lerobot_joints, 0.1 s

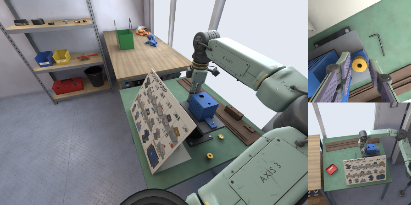R joints 68 111 -85 89 -69 95 118, 728 -186 197, 0 0 -100, 100 -9 0, 31. Torso joints 609. Base. Head 0 42. Camera 240 0 586, 74 0 -67, 0 -100 0
{"j1.pos": 67.6, "j2.pos": 110.5, "j3.pos": -84.7, "j4.pos": 88.9, "j5.pos": -69.4, "j6.pos": 95.3, "j7.pos": 118.5, "grip.pos": 26, "t1.pos": 609.3, "forward.pos": 0.0, "left.pos": 0.0, "turn_left.pos": 0.0, "pan.pos": 0.0, "tilt.pos": 42.0}

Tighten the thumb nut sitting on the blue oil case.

{"j1.pos": 67.6, "j2.pos": 110.5, "j3.pos": -84.7, "j4.pos": 88.9, "j5.pos": -69.4, "j6.pos": 95.2, "j7.pos": 118.5, "grip.pos": 0, "t1.pos": 609.3, "forward.pos": 0.0, "left.pos": 0.0, "turn_left.pos": 0.0, "pan.pos": 0.0, "tilt.pos": 42.0}
